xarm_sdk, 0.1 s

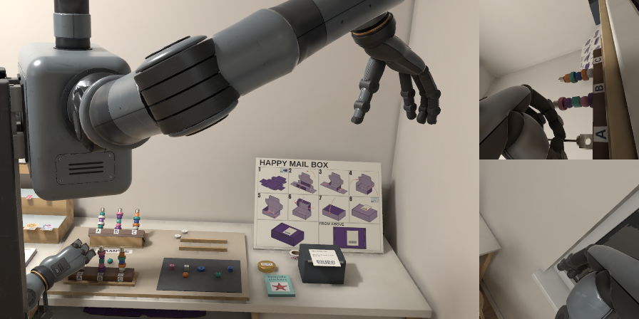R 498 -346 607, 0 0 -100, 100 0 0, 96, tips 17 -13 122, 29 106 123, 6 107 125, -18 107 121. L 103 364 90, 40 91 -9, -79 29 -54, 0, tips 17 -38 107, 24 -49 109, 6 -44 67, -13 -41 60. Base. Camera -92 -1062 782, 40 87 -28, 91 -40 5
right.set_servo_cartesian([497.8, -345.9, 606.8, -180.0, 0.0, 90.0])
right.set_gripper_position(850)
right.move_thumb(16.8, -12.7, 121.9)
right.move_index(29.1, 106.0, 123.5)
right.move_middle(5.6, 107.0, 124.6)
right.move_ring(-18.0, 106.8, 121.1)
left.set_servo_cartesian([103.1, 363.9, 90.1, -99.1, 56.5, -31.4])
left.set_gripper_position(0)
left.move_thumb(17.0, -38.2, 106.9)
left.move_index(24.1, -49.3, 108.7)
left.move_middle(5.6, -43.8, 67.3)
left.move_ring(-13.3, -41.4, 60.0)
base.move(0.0, 0.0, 0.0)

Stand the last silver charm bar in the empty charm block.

right.set_servo_cartesian([497.8, -346.0, 606.7, -179.9, 0.0, 90.0])
left.set_servo_cartesian([103.2, 363.7, 82.6, -99.1, 56.5, -31.4])
left.set_gripper_position(4)
left.move_thumb(18.3, -40.7, 105.9)
left.move_index(24.1, -45.8, 106.2)
left.move_middle(5.6, -43.9, 67.2)
left.move_ring(-13.2, -41.4, 59.9)
base.move(0.1, 0.0, 0.0)
